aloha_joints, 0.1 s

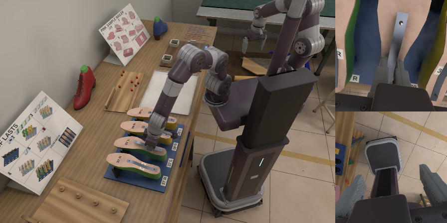R joints -11 -17 31 112 0 54 11, 321 -135 1111, 0 0 -100, 0 -100 0, 94. L joints 118 18 30 98 25 29 -79, -84 566 977, 12 21 -97, 87 -50 0, 13. Torso joints 743. Base. Camera -734 604 1946, 65 -13 -75, -25 -97 -4
[2.051, 0.308, 0.525, 1.713, 0.445, 0.500, -1.386, 0.14, -0.199, -0.289, 0.535, 1.949, 0.000, 0.948, 0.199, 1.00, 0.743, 0.000, 0.000, 0.000]

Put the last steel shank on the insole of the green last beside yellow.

[2.051, 0.312, 0.532, 1.711, 0.453, 0.491, -1.395, 0.00, -0.200, -0.290, 0.534, 1.950, 0.000, 0.948, 0.200, 1.00, 0.743, 0.000, 0.000, 0.000]
